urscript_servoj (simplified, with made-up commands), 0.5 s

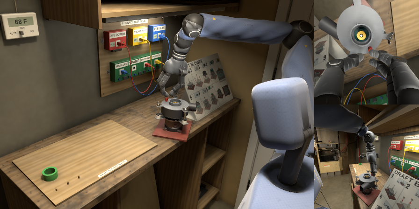R joints 158 45 -132 110 -78 34 83, 680 -347 177, 22 3 -97, 46 88 13, 14, tips 0 -19 177, 15 15 174, -15 19 178. Torso joints 359. Base. Camera -30 583 654, 58 -70 -42, -76 -65 4
servoj([2.7511, 0.7916, -2.3052, 1.9191, -1.3604, 0.5999, 1.4458])
rq_move(232)
set_thumb([0.000, -0.019, 0.177])
set_index([0.015, 0.015, 0.174])
set_middle([-0.015, 0.019, 0.178])
set_torso([0.359])
set_base([0.000, 0.000, 0.0000])

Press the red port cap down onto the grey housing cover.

servoj([2.7464, 0.7864, -2.3161, 1.9345, -1.3603, 0.5816, 1.4469])
rq_move(222)
set_index([0.015, 0.026, 0.184])
set_middle([-0.015, 0.018, 0.178])
set_torso([0.358])
set_base([0.000, 0.000, -0.0003])
